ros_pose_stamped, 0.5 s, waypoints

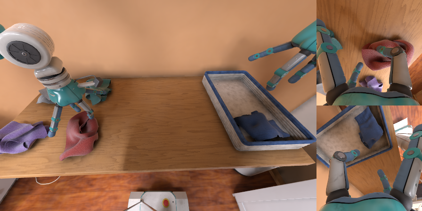R 377 -300 191, 1 0 -100, -35 94 0, 63, tips 0 -37 124, 98 0 107, 0 39 123, -98 0 107. L 394 253 52, 1 -1 -100, -46 -89 1, 49, tips 0 31 123, 98 0 107, 0 -31 123, -99 0 106. Base. Head 0 48. Camera 155 0 355, 67 0 -74, 0 -100 0
right_pose: {position: {x: 0.3769, y: -0.3000, z: 0.1915}, orientation: {x: -0.180, y: 0.984, z: 0.000, w: 0.005}}
right_gripper: {position: 0.0628}
right_thumb: {thumb_x: 0.0000, thumb_y: -0.0368, thumb_z: 0.1236}
right_index: {index_x: 0.0982, index_y: 0.0000, index_z: 0.1066}
right_middle: {middle_x: 0.0000, middle_y: 0.0395, middle_z: 0.1230}
right_ring: {ring_x: -0.0981, ring_y: 0.0000, ring_z: 0.1065}
left_pose: {position: {x: 0.3938, y: 0.2525, z: 0.0523}, orientation: {x: 0.971, y: -0.238, z: 0.004, w: 0.006}}
left_gripper: {position: 0.0491}
left_thumb: {thumb_x: 0.0000, thumb_y: 0.0312, thumb_z: 0.1231}
left_index: {index_x: 0.0983, index_y: 0.0000, index_z: 0.1066}
left_middle: {middle_x: 0.0000, middle_y: -0.0312, middle_z: 0.1229}
left_ring: {ring_x: -0.0989, ring_y: 0.0000, ring_z: 0.1060}
base: {forward: 0.0000, left: 0.0000, turn_left: 0.000}
head: {pan: 0.001, tilt: 0.838}

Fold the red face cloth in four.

right_pose: {position: {x: 0.3771, y: -0.3001, z: 0.1914}, orientation: {x: -0.180, y: 0.984, z: 0.000, w: 0.005}}
right_gripper: {position: 0.0627}
right_index: {index_x: 0.0983, index_y: 0.0000, index_z: 0.1065}
right_middle: {middle_x: 0.0000, middle_y: 0.0396, middle_z: 0.1227}
right_ring: {ring_x: -0.0982, ring_y: 0.0000, ring_z: 0.1064}
left_pose: {position: {x: 0.3936, y: 0.2524, z: 0.0418}, orientation: {x: 0.971, y: -0.238, z: 0.005, w: 0.006}}
left_gripper: {position: 0.0489}
left_index: {index_x: 0.0987, index_y: 0.0000, index_z: 0.1065}
left_middle: {middle_x: 0.0000, middle_y: -0.0306, middle_z: 0.1229}
left_ring: {ring_x: -0.0999, ring_y: 0.0000, ring_z: 0.1047}
base: {forward: 0.0005, left: 0.0000, turn_left: 0.000}
head: {pan: 0.002, tilt: 0.838}
